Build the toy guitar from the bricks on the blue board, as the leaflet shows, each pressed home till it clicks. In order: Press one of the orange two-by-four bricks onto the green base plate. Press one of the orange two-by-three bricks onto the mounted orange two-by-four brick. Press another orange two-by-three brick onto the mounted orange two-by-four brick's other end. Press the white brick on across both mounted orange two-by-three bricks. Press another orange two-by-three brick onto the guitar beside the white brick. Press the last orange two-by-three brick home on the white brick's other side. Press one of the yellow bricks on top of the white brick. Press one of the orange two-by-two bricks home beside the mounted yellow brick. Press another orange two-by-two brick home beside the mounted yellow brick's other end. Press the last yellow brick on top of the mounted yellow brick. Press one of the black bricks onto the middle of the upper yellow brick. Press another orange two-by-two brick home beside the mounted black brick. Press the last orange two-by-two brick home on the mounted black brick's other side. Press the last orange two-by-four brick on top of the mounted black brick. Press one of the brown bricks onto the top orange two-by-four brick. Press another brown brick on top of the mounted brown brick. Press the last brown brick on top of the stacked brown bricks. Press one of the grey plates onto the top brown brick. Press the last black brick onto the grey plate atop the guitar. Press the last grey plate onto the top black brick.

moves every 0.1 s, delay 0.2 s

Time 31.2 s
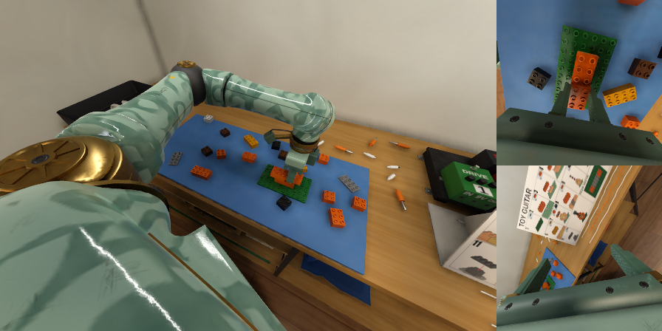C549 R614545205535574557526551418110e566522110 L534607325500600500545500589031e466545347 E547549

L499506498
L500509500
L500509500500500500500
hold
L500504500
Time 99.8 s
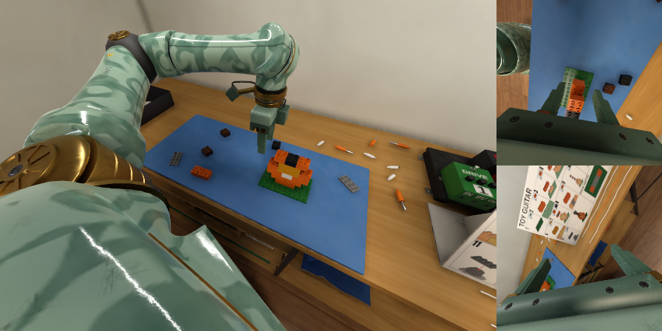C549 R615546205535574558526551418110e566522110 L509583335501600500542500591051e441532346 E547549

L436527502
L437531497500499501500
L439533493500499501500
L446533492500499501500e455513454
L458532494500499501500e467512461
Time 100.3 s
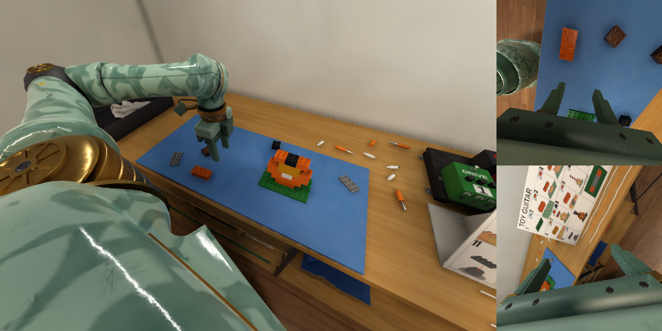C549 R615546205535574558526551418110e566522110 L476595338501600500540499592051e407541330 E547549

L473524497e482508475
L488512498
hold
hold
L500499501
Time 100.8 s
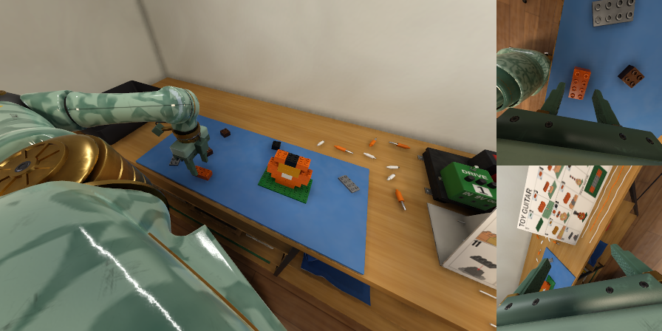C549 R615546205535574557526551418110e566522110 L461608335500600500539500592051e392546313 E547549

L500505501
L500516500
L500520500
L500516500500499500500
L500509500
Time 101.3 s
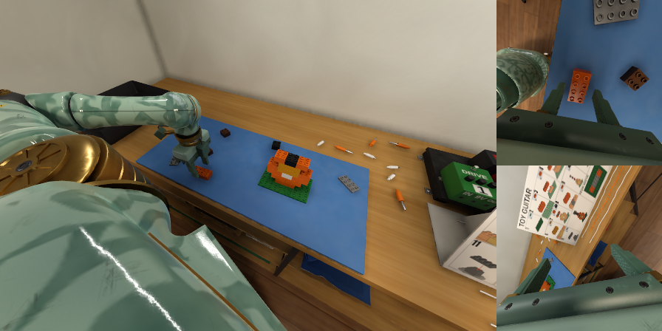C549 R615546205535574557526551418110e566522110 L461612336500600500539500592051e392546314 E547549

hold
hold
hold
L500500500500500500460
L500500500500500500460
L500500500500500500460
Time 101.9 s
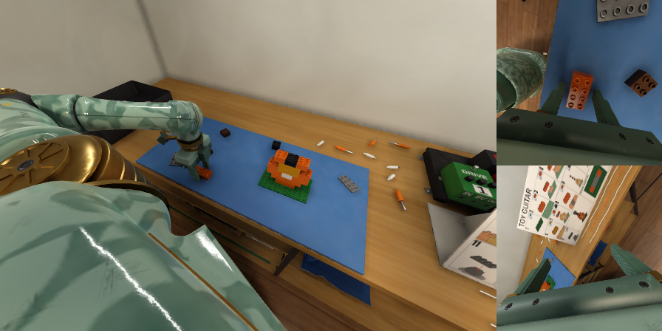C549 R615546205535574557526551418110e566522110 L461615336500600500538500592051e393546315 E547549

L499499500500500500490
L503491499500500500490
L510478498500501500490e505500506
L524468497e514499519
L540464496
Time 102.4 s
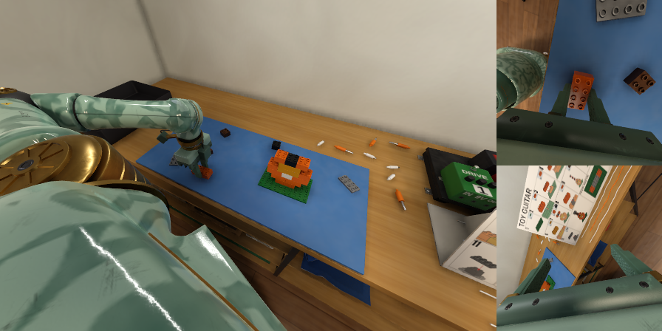C549 R615546205535574557526551418110e566522110 L462613335500600500538500592031e393545315 E547549

L551464495500501500500
L555466494
L556467493500501500500
L555468492500502500500
L555469492
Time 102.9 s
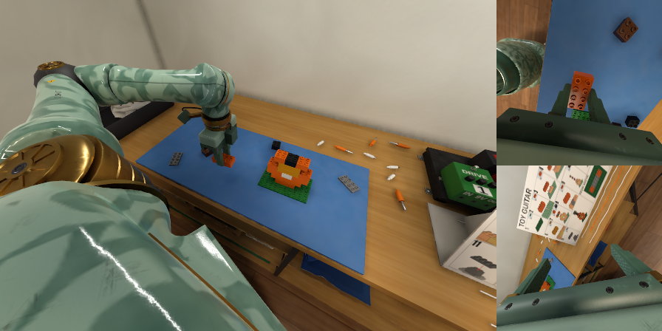C549 R615546205535574557526551418110e566522110 L485594333499600501540500592031e410541332 E547549

L556470492500501499500
L558474492499501499500
L560480492e563477508
L556492492500502499500e556486504
L545505494
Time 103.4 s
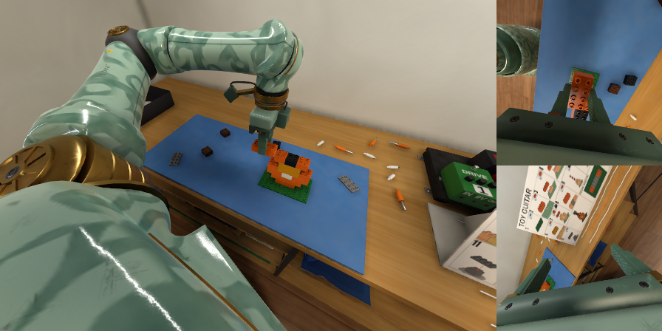C549 R615546205535574557526551418110e566522110 L515579329499600500542501591031e442530346 E547549

L529511497
L512507499
hold
hold
hold
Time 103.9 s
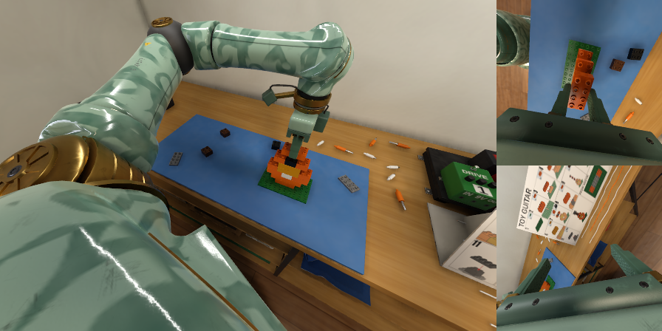C549 R615546205535574557526551418110e566522110 L531581326499600500543500590031e462527347 E547549

hold
hold
L500500501
hold
hold
L499500500
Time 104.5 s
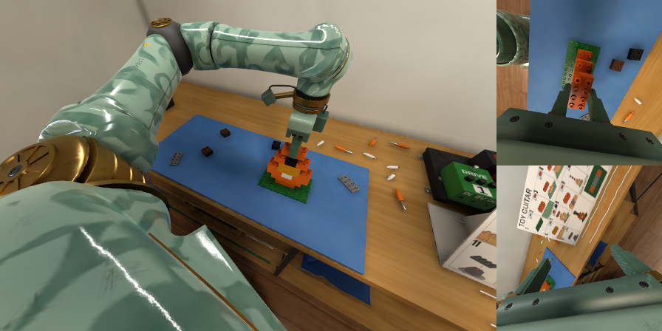C549 R615546205535574557526551418110e566522110 L531581327500600500543500590031e462527347 E547549

hold
L499501499
L500506499
L501510499
L500508500
L499503502
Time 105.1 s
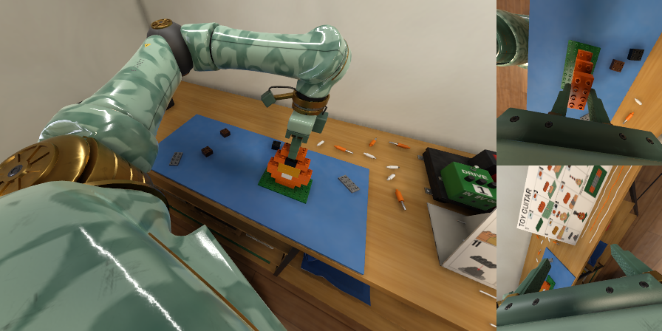C549 R615546205535574557526551418110e566522110 L531582327500600500543500590031e462528347 E547549

L498501501
L497502499
L498507499500500501500
L499513500
L499514500
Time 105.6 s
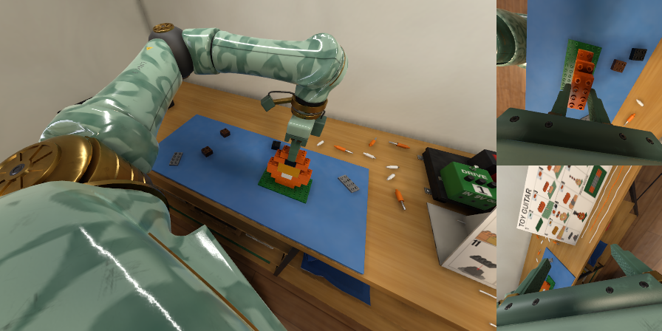C549 R615546205535574557526551418110e566522110 L531584327500600500543499590031e462529347 E547549

L499511500
L499506500
L499502500
L499501500
hold
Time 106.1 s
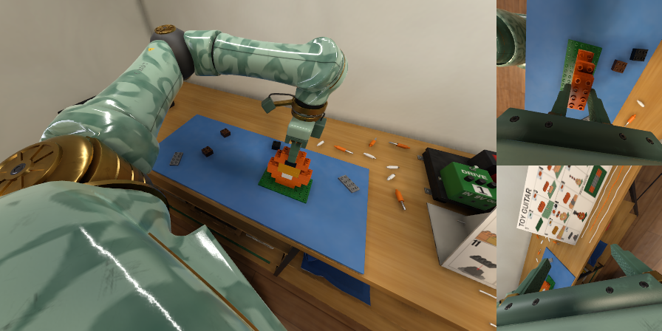C549 R615546205535574557526551418110e566522110 L532585327500600501543500590031e463530348 E547549

hold
L499501500500500500520
hold
hold
hold
L494492502
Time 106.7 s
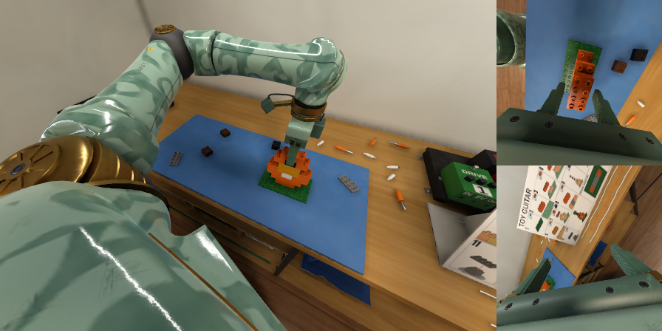C549 R615546205535574557526551418110e566522110 L531586326500600500543500590051e462530347 E547549

L486479507500502500500
L471479514500504500500
L455492522500506500500
L444508527500507500500
L442519529500508500500
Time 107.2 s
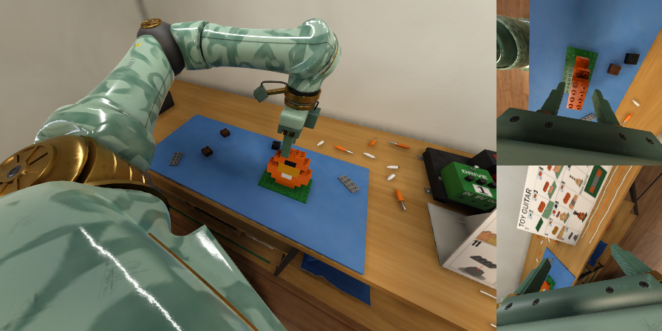C549 R615546205535574557526551418110e566522110 L525580330500600501546500589051e455528347 E547549

L443524528500509501500
L443525528500510501500
L443526528500510501500
L443526528501509500500
L443526528501509500500
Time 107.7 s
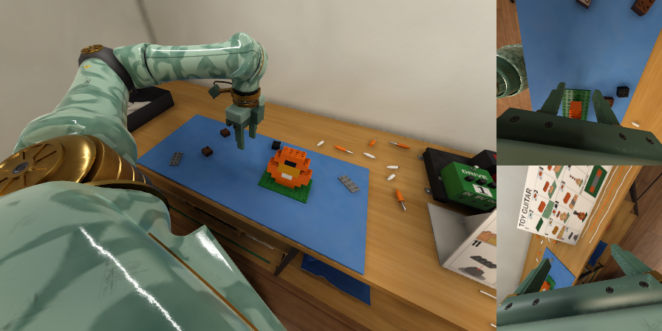C549 R615546205535574558526551418110e566522110 L496588344500600500559500581051e424537341 E547549

L444526527501508501500
L450526525500508501500
Re500501500 L460526520500508501500e482506482
L474521512501506500500
L489510505
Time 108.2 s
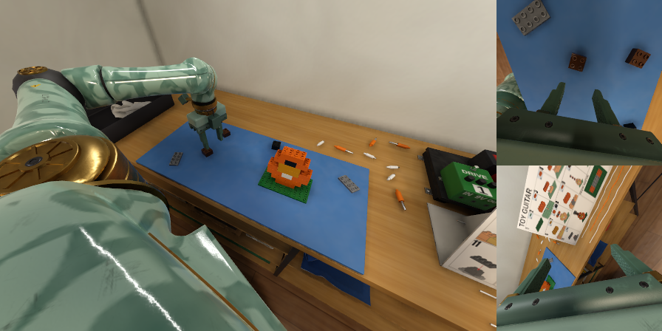C549 R615546205535574558526551418110e566522110 L468602359500600500571500571051e403541327 E547549

hold
hold
hold
L500500500
L500502500
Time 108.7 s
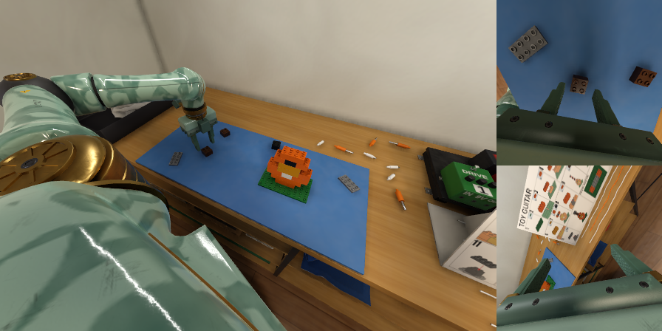C549 R615545205535574557526551418110e566522110 L461607362501600500574499567051e400543323 E547549

L500510500
L501519499499500500500
L501519499
L500513500
L500506500
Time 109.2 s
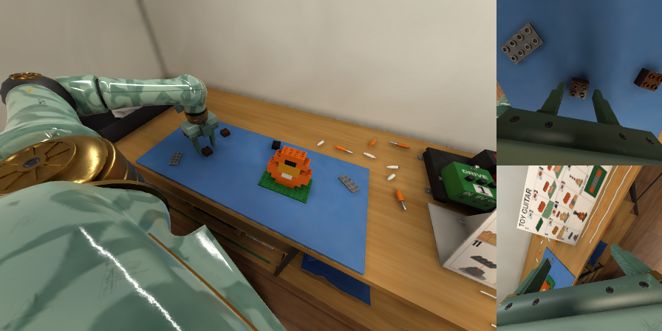C549 R615546205535574557526551418110e566522110 L461613362500600500574500567051e400543324 E547549

hold
hold
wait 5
L500499499500500500460
L500499499500500500460
L500499500500500500460
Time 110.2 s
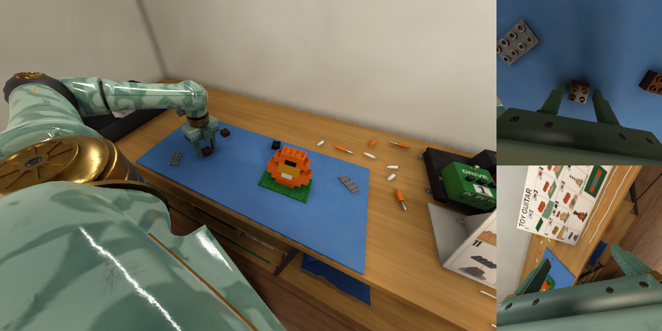C549 R615546205535574557526551418110e566522110 L461615362500600500574500567051e401543325 E547549

L500500500500500500490
L504491498500499500490
L512476494500498500490
L526465488500497500500
L541463480500495500500
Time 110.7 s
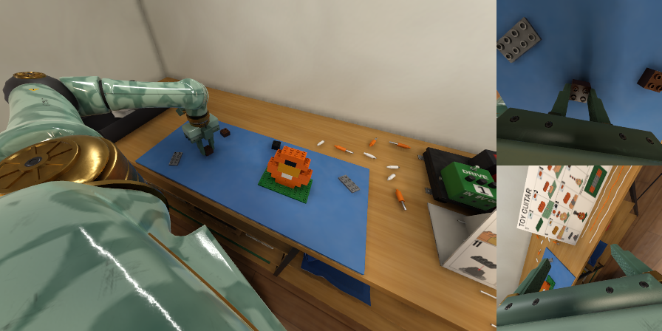C549 R615545205535574557526551418110e566522110 L462613361500600500574500568031e401543325 E547549

L552465475500493500500
L556467472499492500500
L556467472499491500500e544490530
L556467472500490500500e550484528
L555467472500490500500
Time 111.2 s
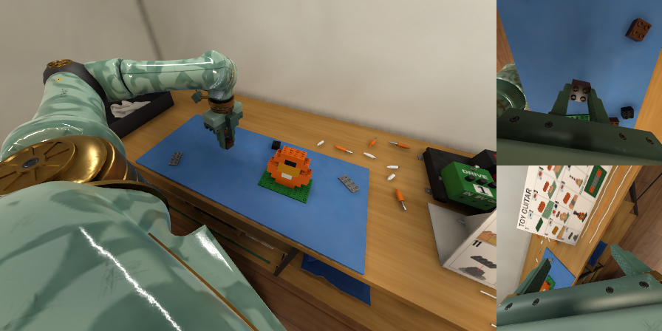C549 R615546205535574557526551418110e566522110 L486594349500600500565500576031e412541334 E547549

L555468471499491500500
L556469471499491499500
L557471471499491499500
L552481473500491499500
L543498478500492499500
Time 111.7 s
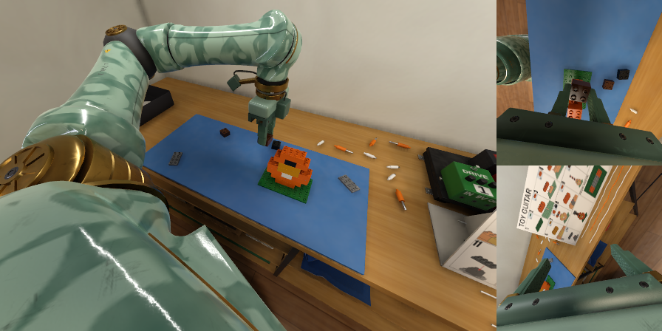C549 R614545205535574557526551418110e566522110 L515577334500600500552500586031e441530346 E547549

L528508485499494499500
L513506494
hold
hold
hold
